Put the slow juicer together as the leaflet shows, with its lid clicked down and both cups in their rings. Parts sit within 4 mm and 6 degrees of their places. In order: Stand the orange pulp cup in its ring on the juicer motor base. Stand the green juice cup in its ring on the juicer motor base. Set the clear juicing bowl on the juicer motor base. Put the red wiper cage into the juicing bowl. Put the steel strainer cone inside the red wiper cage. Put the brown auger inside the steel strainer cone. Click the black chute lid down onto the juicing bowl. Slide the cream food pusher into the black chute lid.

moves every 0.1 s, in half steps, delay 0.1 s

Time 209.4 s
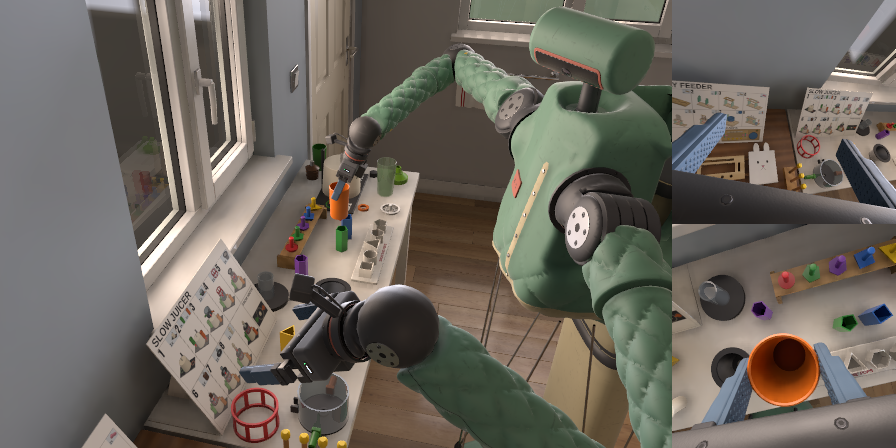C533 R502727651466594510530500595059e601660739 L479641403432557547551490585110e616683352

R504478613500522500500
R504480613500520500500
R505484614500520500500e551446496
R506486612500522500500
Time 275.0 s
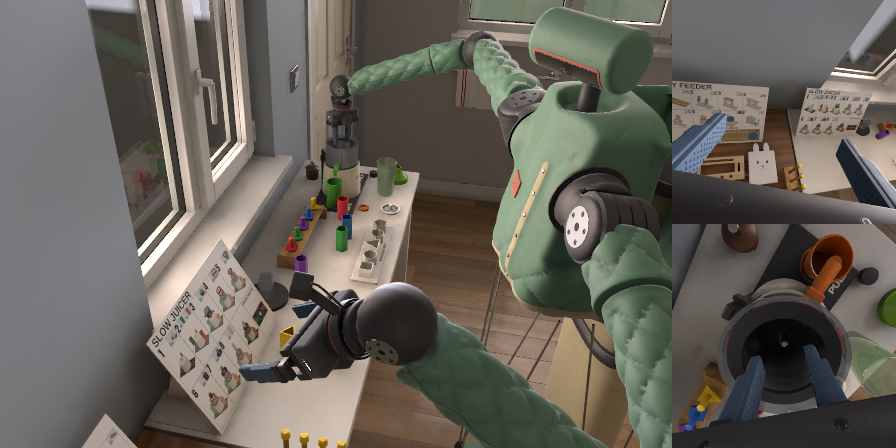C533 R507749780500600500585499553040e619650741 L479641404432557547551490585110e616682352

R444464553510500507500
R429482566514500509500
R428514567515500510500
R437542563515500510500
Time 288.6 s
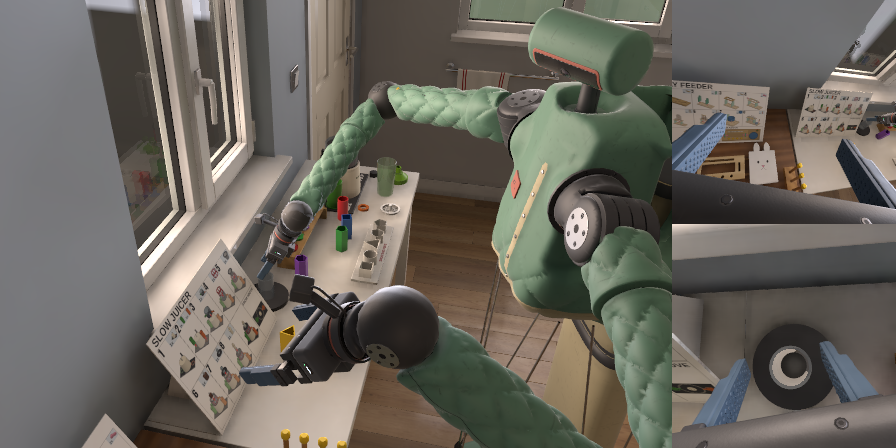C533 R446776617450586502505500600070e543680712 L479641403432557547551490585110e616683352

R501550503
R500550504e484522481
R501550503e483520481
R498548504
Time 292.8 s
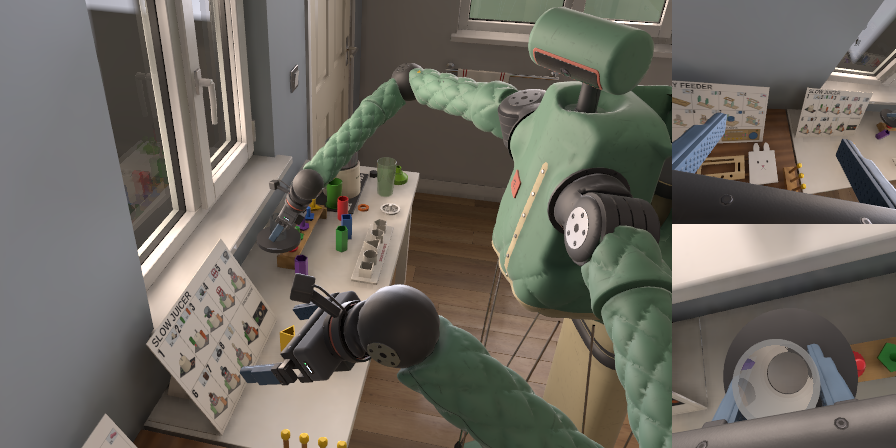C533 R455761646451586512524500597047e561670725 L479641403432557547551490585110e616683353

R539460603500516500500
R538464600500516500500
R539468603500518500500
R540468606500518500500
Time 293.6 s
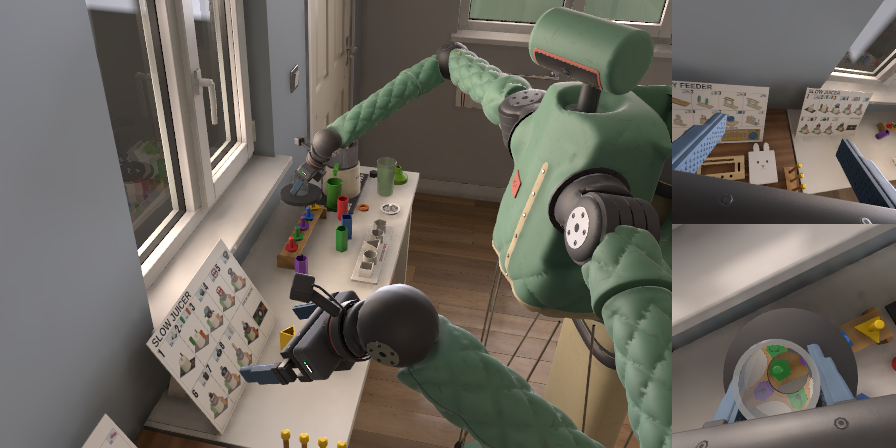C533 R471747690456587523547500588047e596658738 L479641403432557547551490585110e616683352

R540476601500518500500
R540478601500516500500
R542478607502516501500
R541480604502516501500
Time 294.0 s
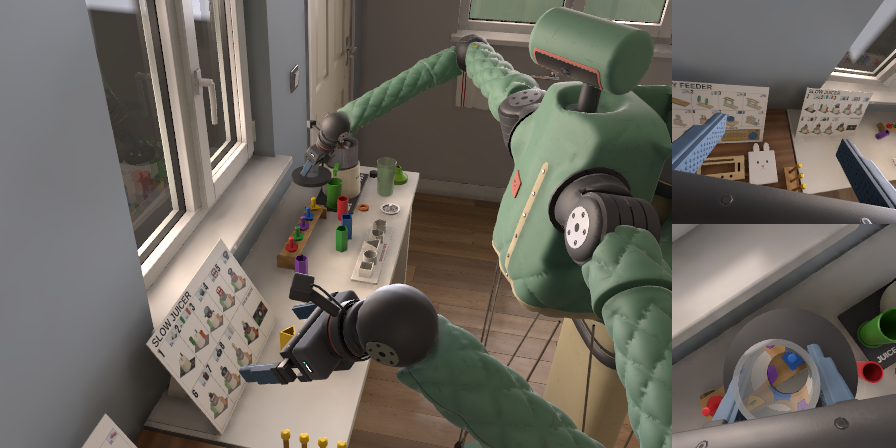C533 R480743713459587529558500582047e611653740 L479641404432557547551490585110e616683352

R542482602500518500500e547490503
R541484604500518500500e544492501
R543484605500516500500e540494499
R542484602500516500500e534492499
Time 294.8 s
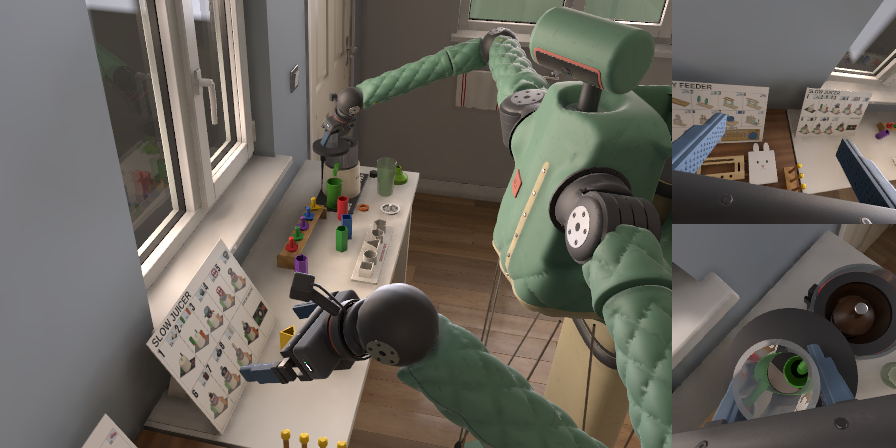C533 R496738758468587538576500565047e632647740 L479641404432557547551490585110e616682352

R527494559500510500500
R515494529
R505494507
hold
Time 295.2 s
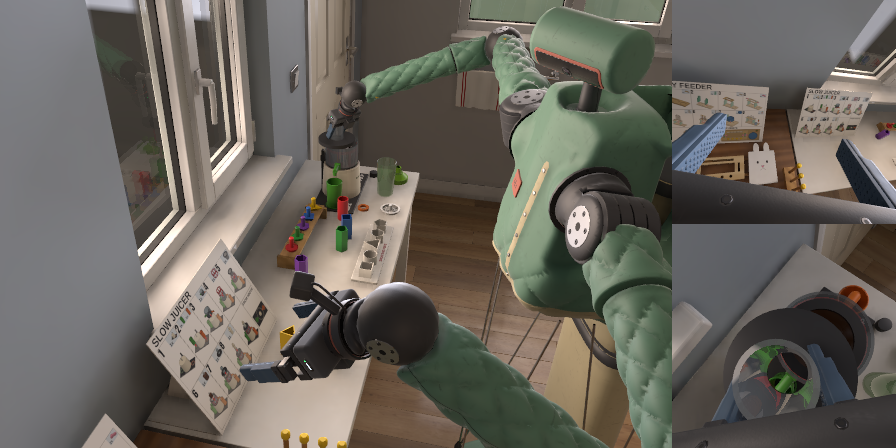C533 R500737769470587540580500560047e636646740 L479641404432557547551490585110e616682352

hold
hold
R503496499
hold
R502496496
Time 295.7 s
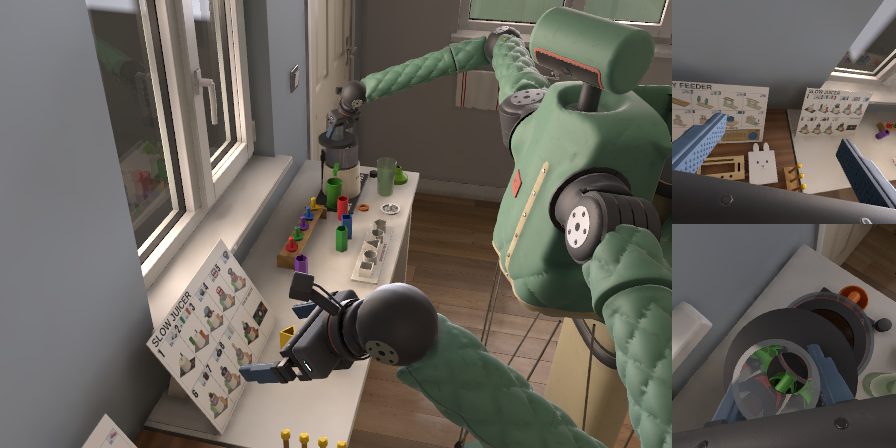C533 R500737769470587540580500560047e636646740 L479641404432557547551490585110e616682352

hold
R502494496
hold
hold
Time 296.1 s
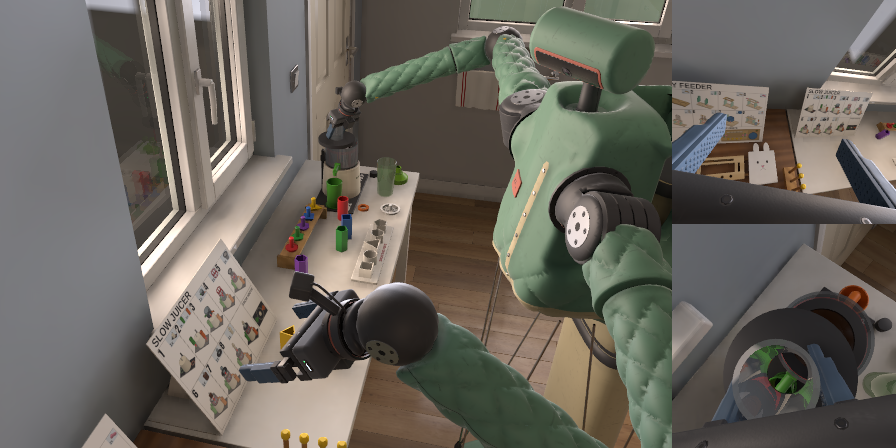C533 R500737769470587540580500560047e636646740 L479641404432557547551490585110e616682352

R511486519500502500500
R519480540500506500500
R523482549499508502500
R523490549500508500500
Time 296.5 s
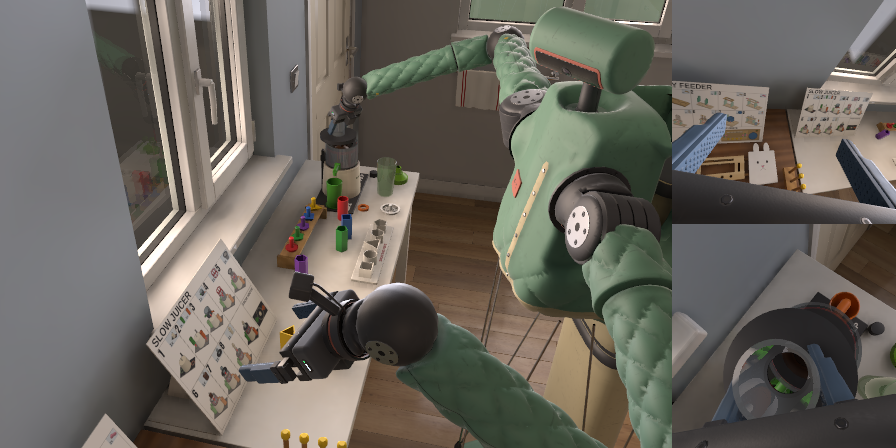C533 R502735774471587541582500558047e637645739 L479641404432557547551490585110e616682352

R519502540500506500500
R511516528500504500500
R508522515502504501500
R506522505
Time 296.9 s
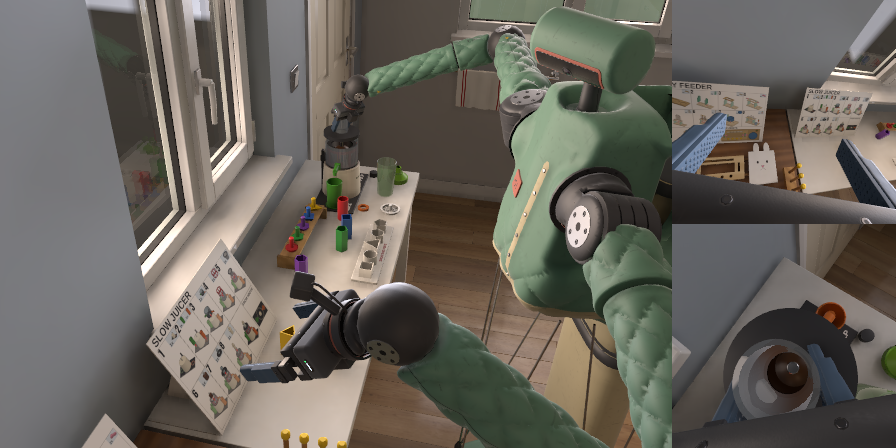C533 R505738782473587541584500555047e637645739 L479641404432557547551490585110e616682352

R504520500500502500500
R504518497
R502518496e483512503
R502518496
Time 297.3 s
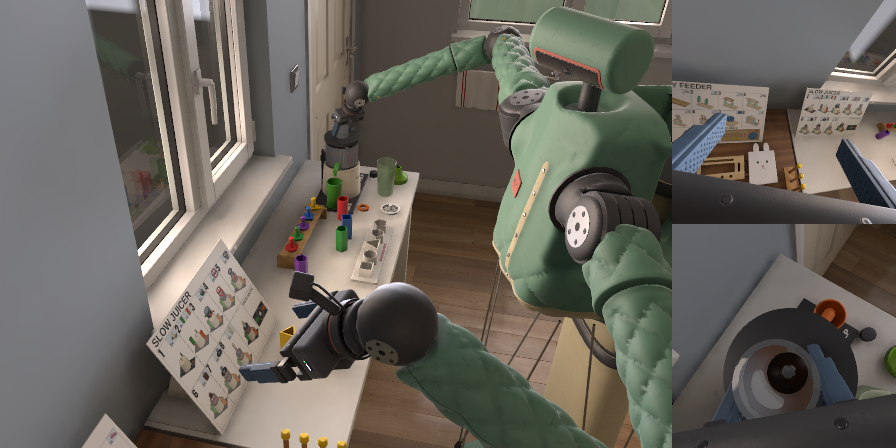C533 R506743783473587542585500553047e636645740 L479641404432557547551490585110e616682352

R501514498
R503516499
hold
R504500497
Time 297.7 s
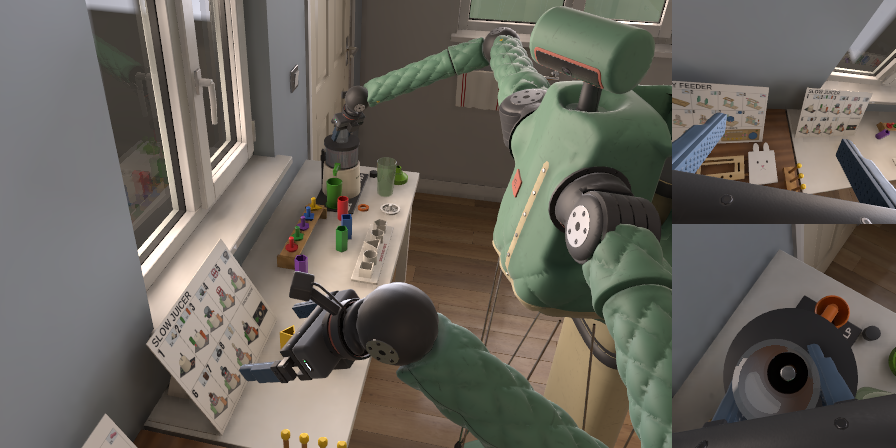C533 R506747783473587542585500553047e634647740 L479641404432557547551490585110e616682352

hold
hold
R502506501
R501514503
R498522504
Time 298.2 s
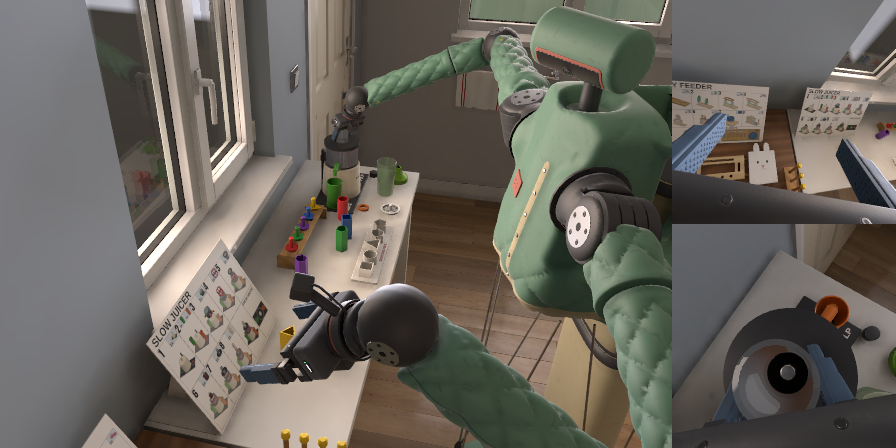C533 R506747782473587542585500553047e634647740 L479641403432557547551490585110e616682352

R497528505
R497530505
R497534507
hold
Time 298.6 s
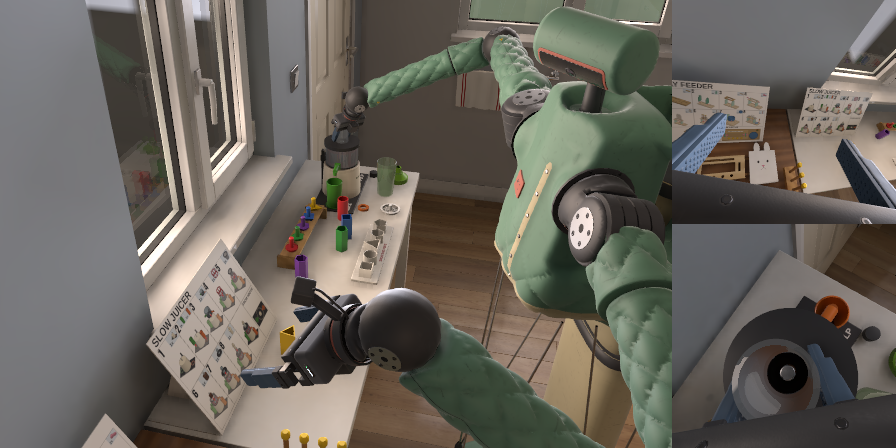C533 R506747783473586543584500554047e632647740 L479642402432556547551490585110e616682352

hold
hold
hold
hold
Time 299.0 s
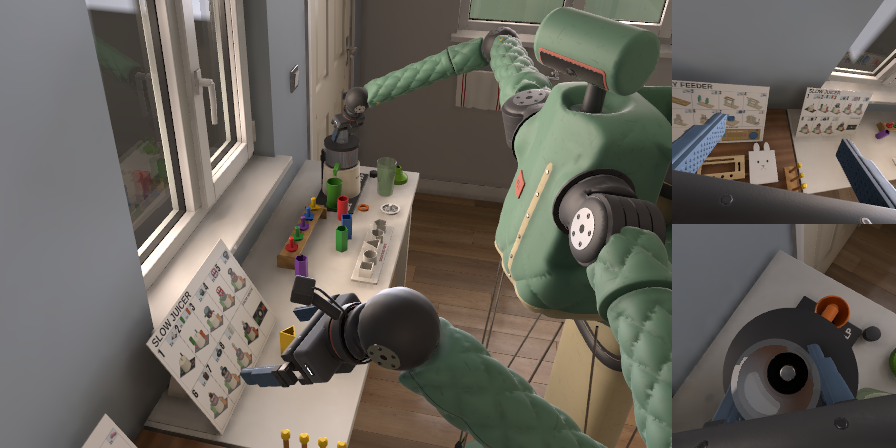C533 R506747783473586543584500553047e632647740 L479642403432556547551490585110e616681352

R500522504
R501514503
R502504501
R503494499
R503490499
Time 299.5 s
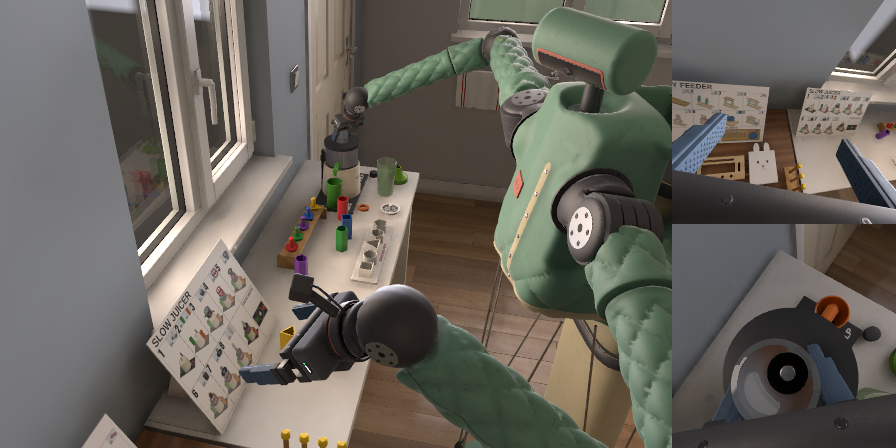C533 R506747783473586543585500553047e633647740 L478641404432557547551490585110e616681352

R504488497
R504486497
hold
hold
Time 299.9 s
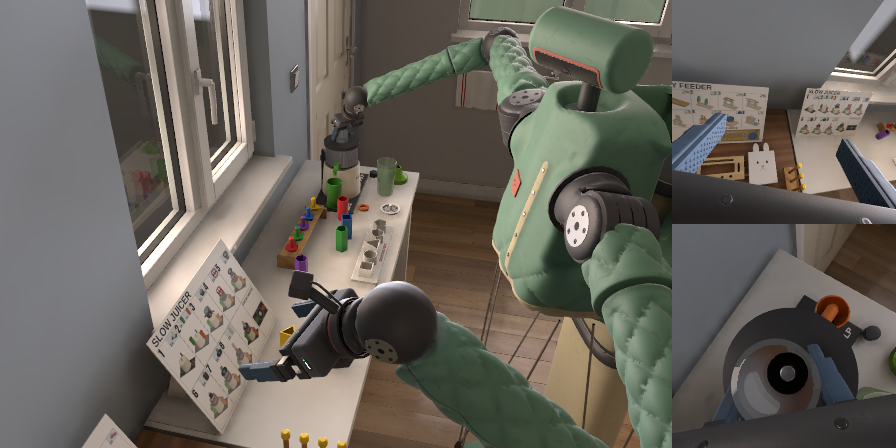C533 R505747783473587542584500553047e634646740 L478641404432557547551490586110e616682352

hold
hold
R501500498
R502502496
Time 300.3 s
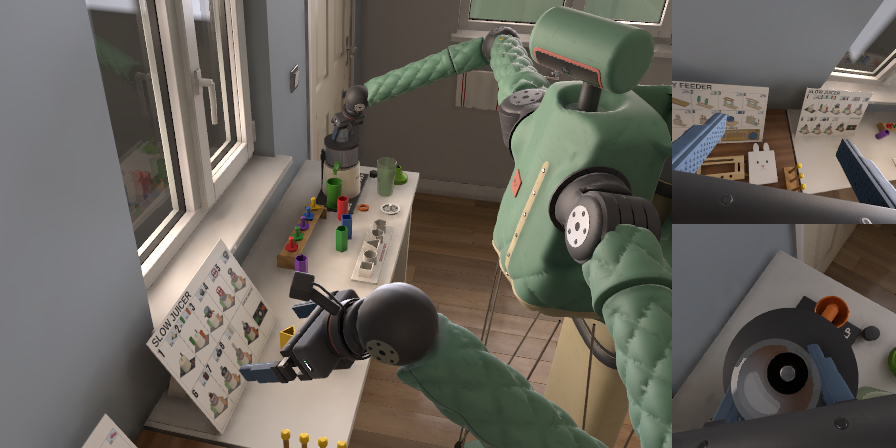C533 R506746783473587542585500553047e634646740 L479641404432557547551490585110e616682352

R504500497
R504498497500500500521
R504496497500500500500
hold
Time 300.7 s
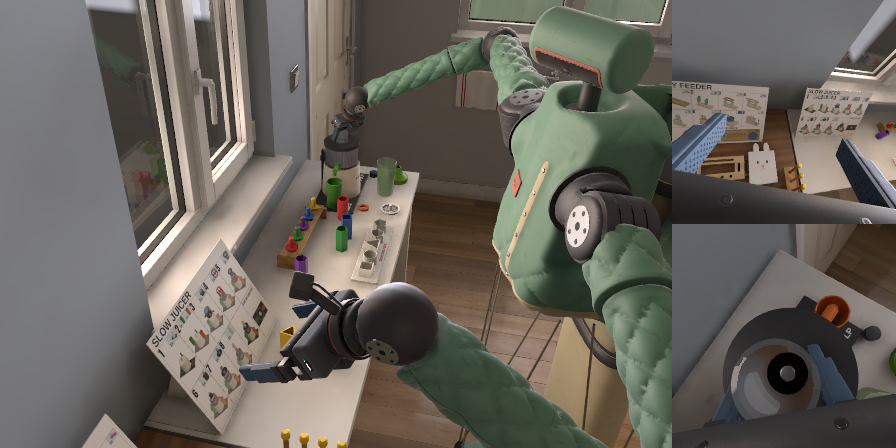C533 R506747783473587542585500553047e634646740 L479641404432557547551490585110e616682352

R503498499
R503494499
R504466497
R504434495e519500498
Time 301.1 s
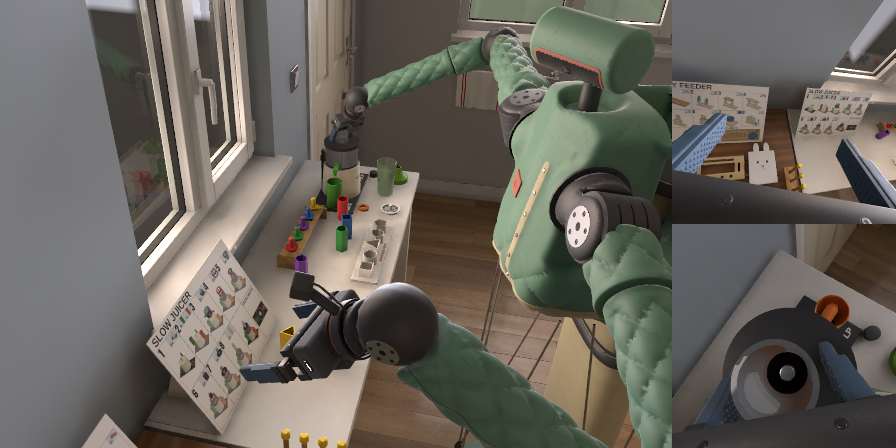C533 R506747783473587542585500553068e634646740 L479641404432557547551490585110e616682352

R505416494e526502497
R505414489
R504420482500498500500
R502430463500494500500
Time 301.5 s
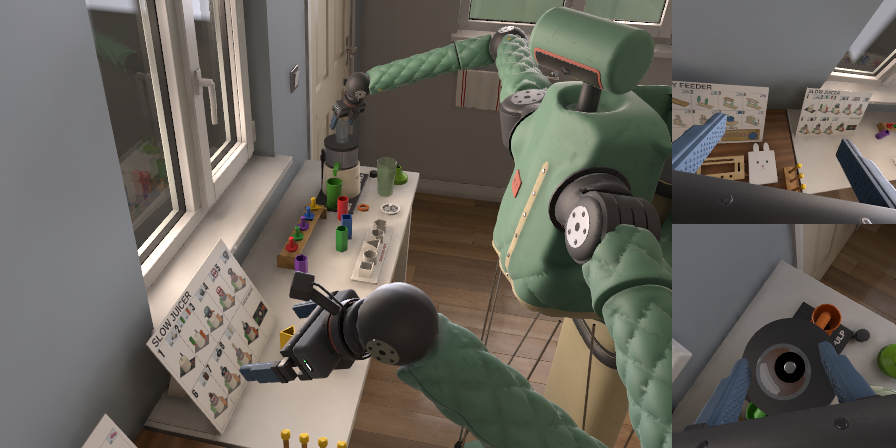C533 R506732782473587542585500553068e640645739 L479641404432557547551490585110e616682352

R499460428500486500500
R497488396500478500480
R495506380500474500500e507504499
R497512377498474499500
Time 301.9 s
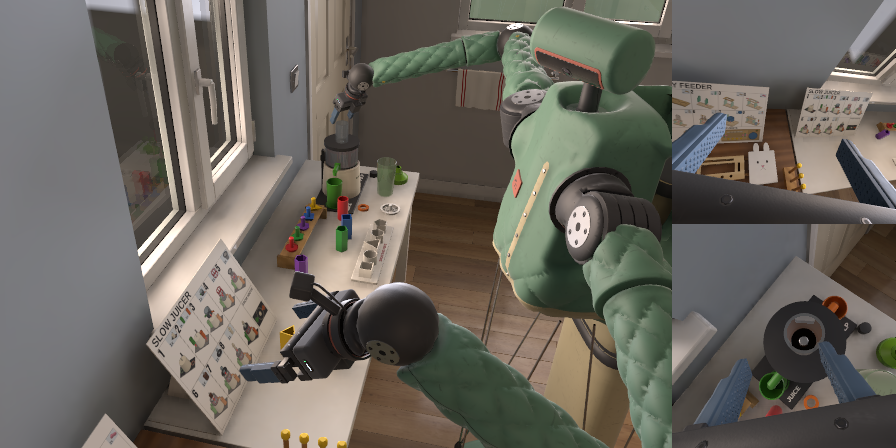C533 R506723767469587539579500561068e645643738 L479641404432557547551490585110e616682352

R497518377498476499500
R498522379498476499500
R495522376500474500500e485504504
R495522380500474500500e476510504
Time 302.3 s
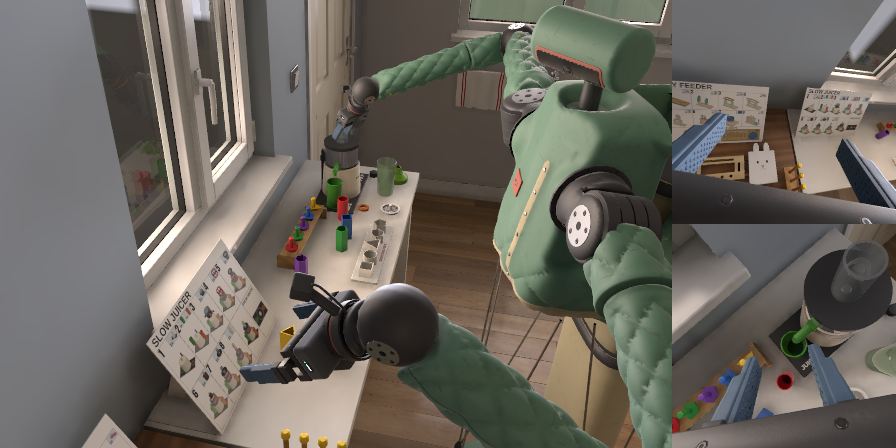C533 R505727741463587533566500575048e646643738 L479641404432557547551490585110e616682352

R497522377498474499500e469508505
R497522377498474499500e462508506
R496524378498474499500e454510507
R496526378498474499500e452516508
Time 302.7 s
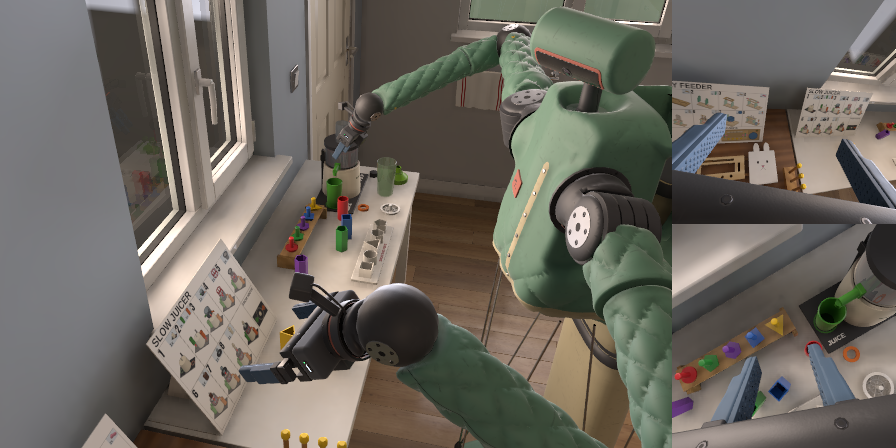C533 R504732715458587525551500586048e641644739 L479641404432557547551490585110e616682352

R497524381498476499500
R499524382498476499500
R498524379500474500500
R499524382500476500500
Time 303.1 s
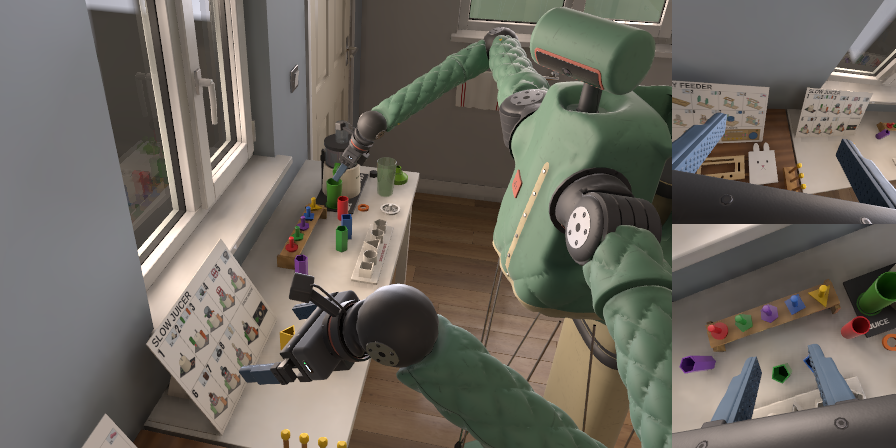C533 R503738689455588517534500594048e631647740 L479641403432557547551490585110e616682352

R498526379498476499500
R498526384498476499500
R498526379500474500500
R498526384500474500500
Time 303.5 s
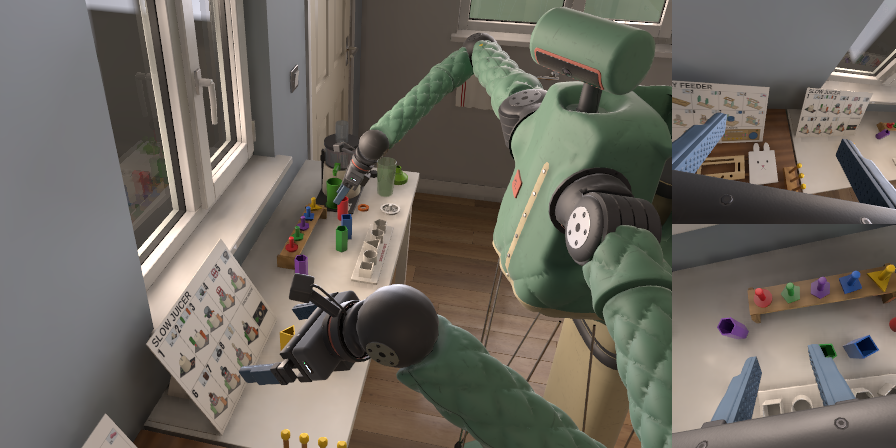C533 R503744663453588508516500599048e615652740 L479641403432557547551490585110e616682352

R499526382498474499500
R499526382498476499500e391540481
R500526380500476500500e383540475
R499526382500474500500
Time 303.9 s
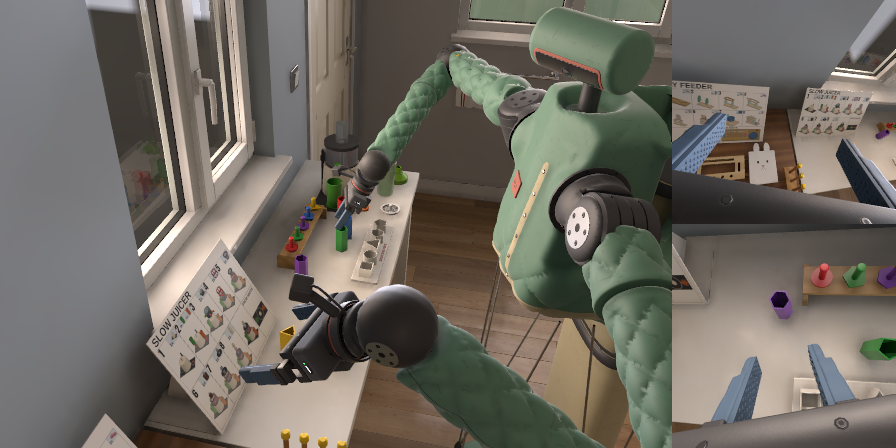C533 R502750637453588499497500600048e594661738 L479641403432557547551490585110e616682352

R499528382498474499500
R501528378498474499500
R500526380500476500500e383554444
R500526380500474500500e384550438
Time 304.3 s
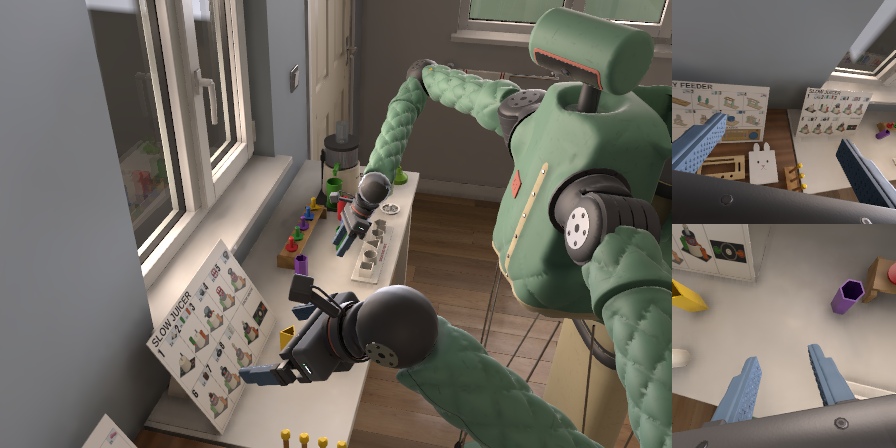C533 R502756612454588490479500598048e571671730 L479641403432557547551490585110e616682352

R500526385500474500500e391546432
R501528383500474500500e394550425
R500526385500476500500e400548421
R501526383498476499500e404546414
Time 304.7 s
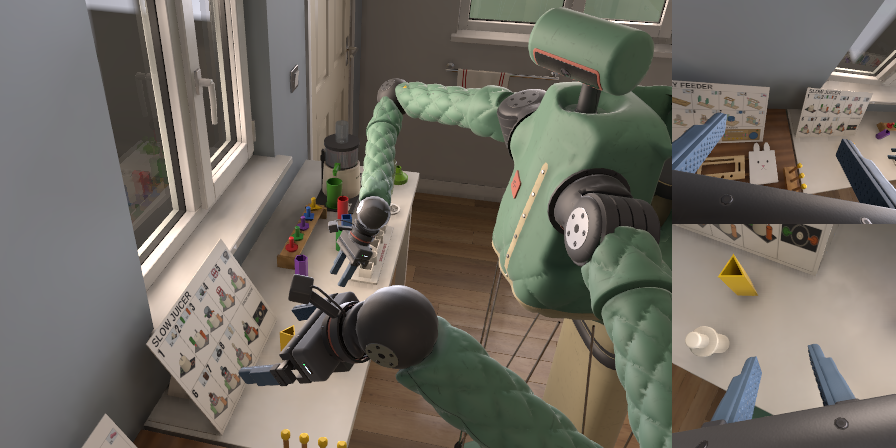C533 R502763585457588482461499592048e548681715 L478641403432557547551490585110e616683352

R501526383498476499500e408542409
R502526390500476500500e417538409
R501520410500480500500e435530422
R503514435500486500500e453522442
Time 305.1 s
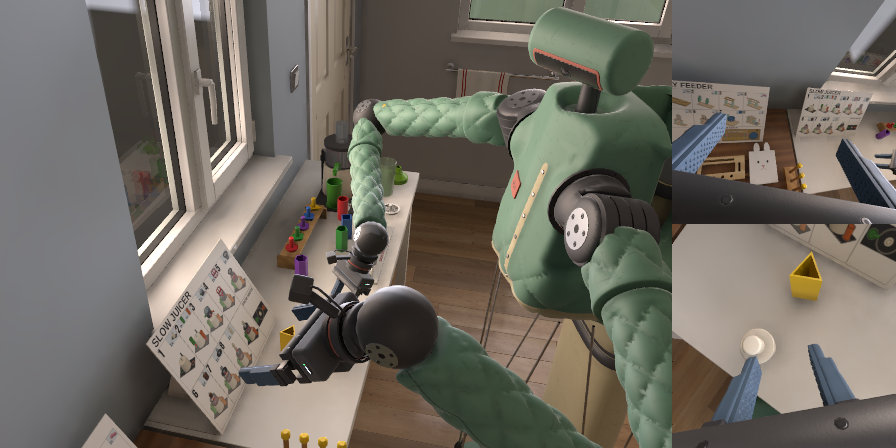C533 R501769560461589475445500584048e529691697 L478641403432557547551490585110e616683352

R503504470500492500500
R502500492
hold
hold
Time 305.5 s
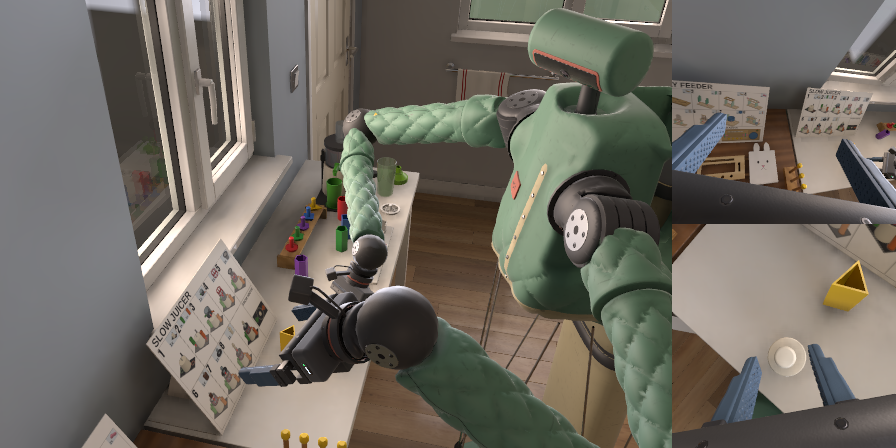C533 R502771551463589473439499579048e523693689 L479641403432557547551490585110e616682352

hold
R502498501
hold
R503500504
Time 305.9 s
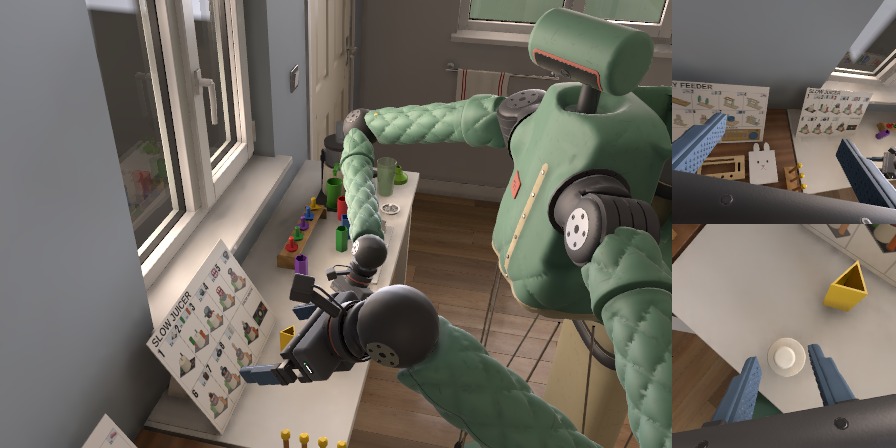C533 R501771551463589472439499579048e523693689 L479641403432557547551490585110e616683352

hold
hold
hold
hold
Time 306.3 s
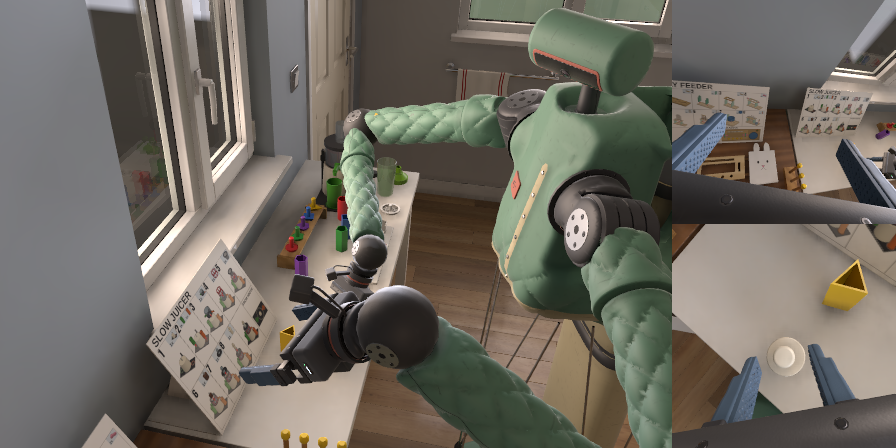C533 R502771551463589472439499579048e523693689 L479641403432557547551490585110e616683352

R501514498
R501532494
R501544494
R499546497e497522483
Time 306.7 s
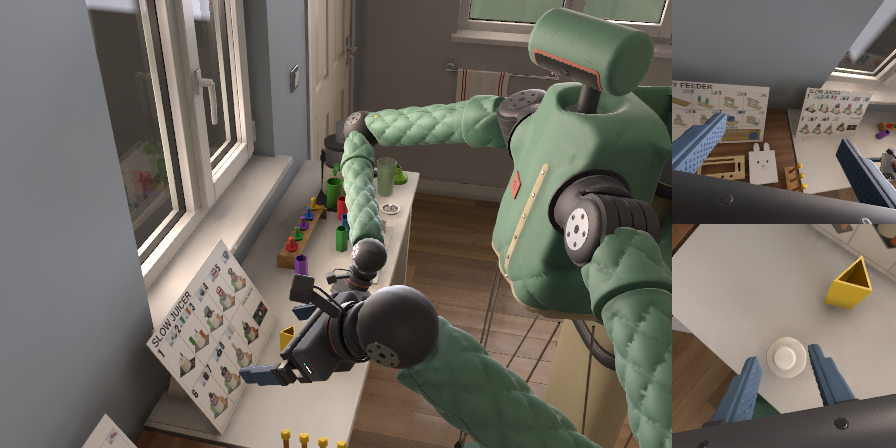C533 R501775551463589472439499579048e524696688 L479641403432557547551490585110e616683352

R498544499e496518485
R498534499
R500520500
hold
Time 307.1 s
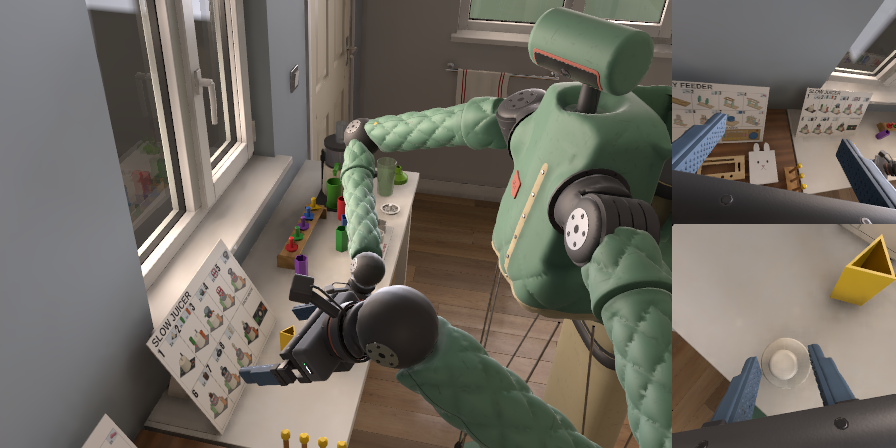C533 R501784550463589472439500579048e524700686 L479641403432557547551490585110e616683352

R503498504
R503498504500500500471
hold
hold
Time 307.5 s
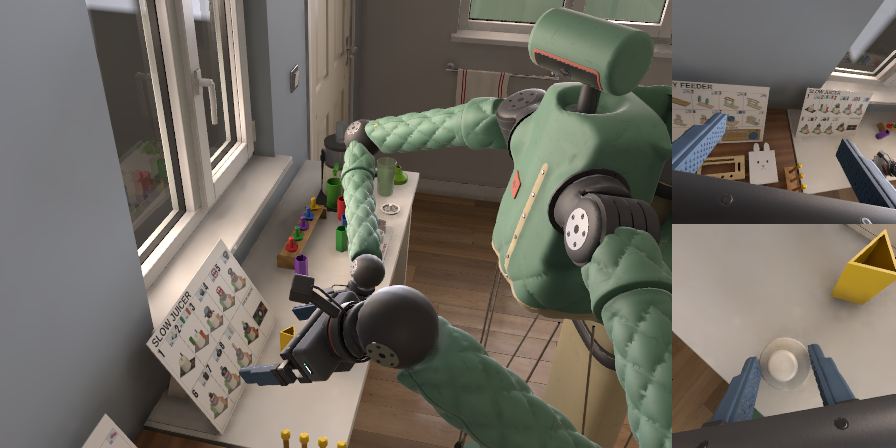C533 R501785550463589472439499579048e524701686 L479641403432557547551490585110e616683352

hold
R502496501
R502482501
R501464503498500499492
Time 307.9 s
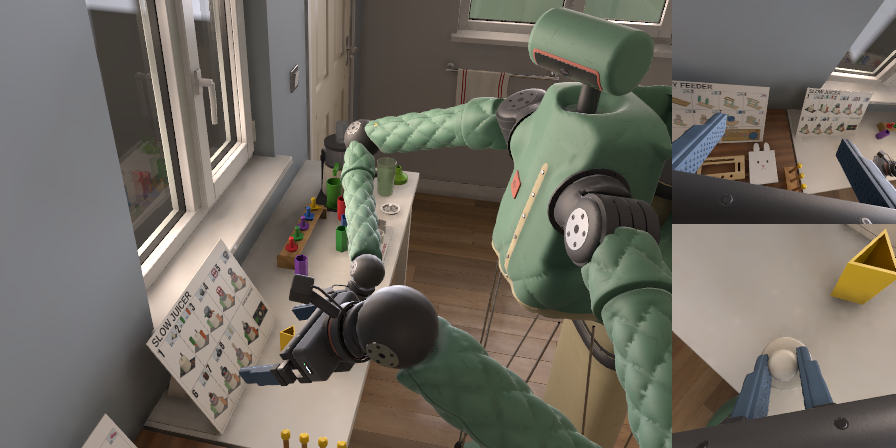C533 R501785550463589472439499579026e524701686 L479641403432557547551490585110e616683352

R501446503e489472504
R504438502e484464501
R502442501
R502460501
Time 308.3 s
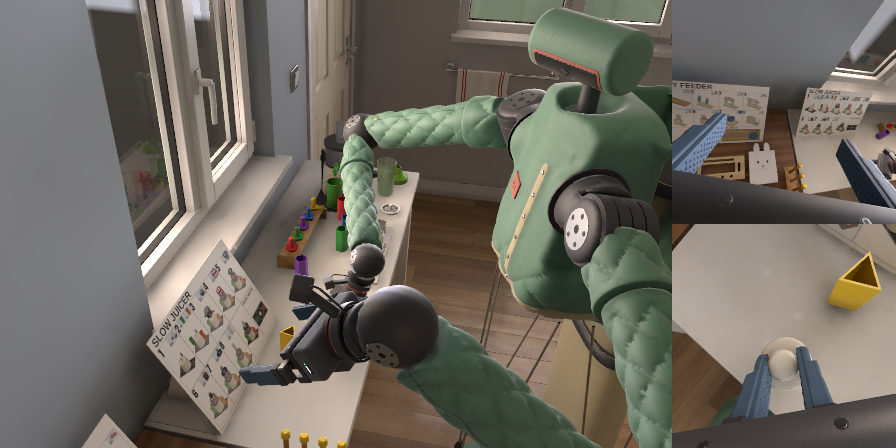C533 R501775550464589472439500579026e523696688 L479641403432557547551490585110e616683352

R502478501
hold
hold
hold
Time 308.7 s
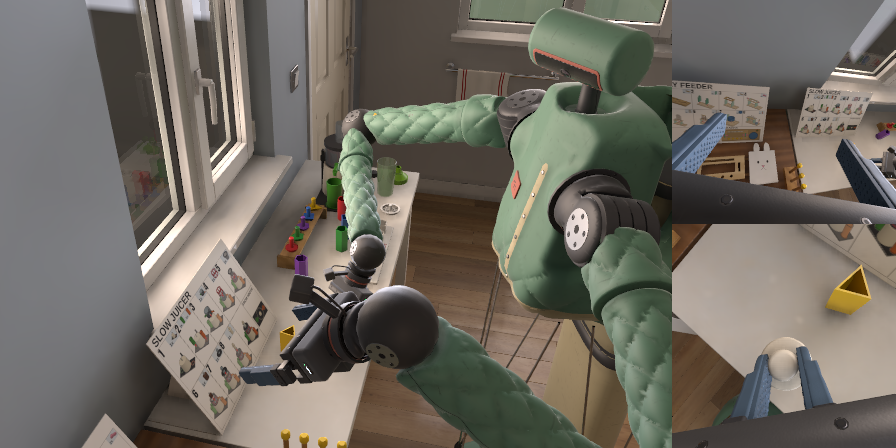C533 R501770550464589472439500579026e522693688 L479641403432557547551490585110e616683352

R497474521499506502500
R490450540500512500500
R485436564500518500500e521454543
R485430582500520500500e535446557
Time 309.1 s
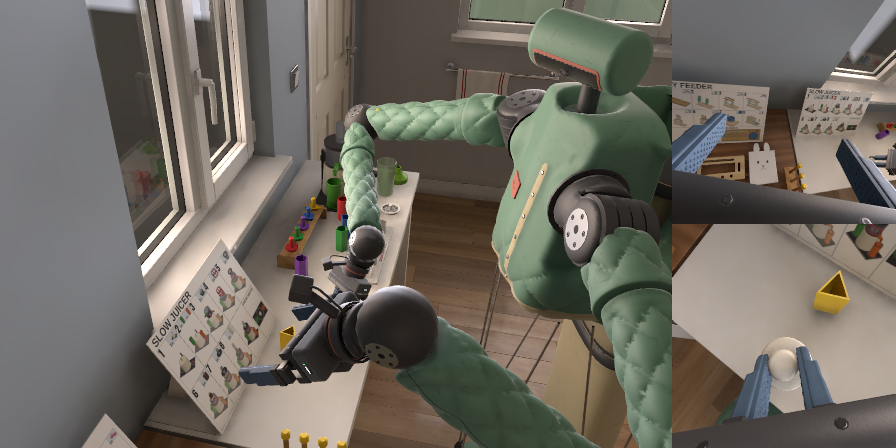C533 R499764555462589474444500583026e524691692 L479641403432557547551490585110e616683352

R487432596500522500500e551450564
R491440602500524500500e560452569
R495448604500524500500e566452567
R495452604502522501500e570458562
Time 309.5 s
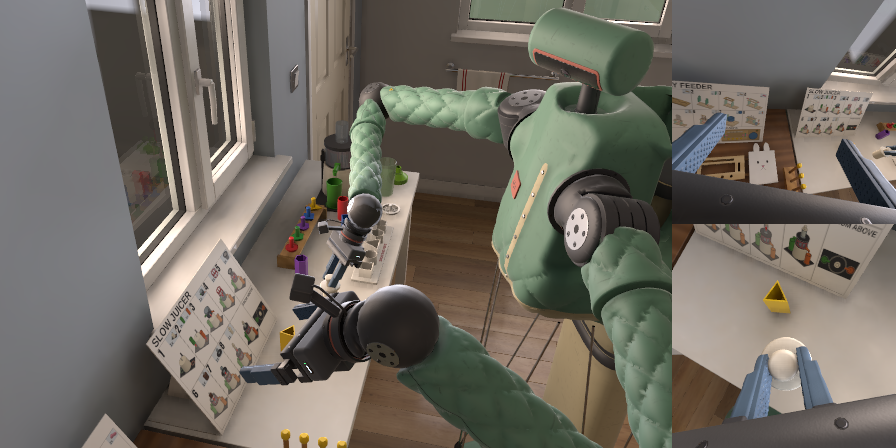C533 R496750575458589481459501591026e536679707 L479641403432557547551490585110e616683352

R497456607502522501500e579460562
R497456612500522500500e587458559
R499458608500522500500e587460555
R500462611500522500500e588462547
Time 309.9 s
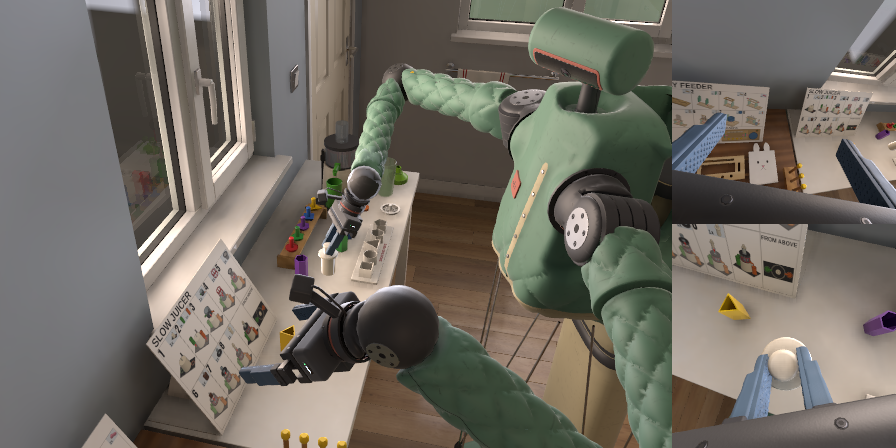C533 R495741598456589488474500597026e554670722 L479641403432556547551490585110e616683353

R498464615500524500500e592464544
R500466611500522500500e592466540
R501466614502522501500
R503466614502522501500
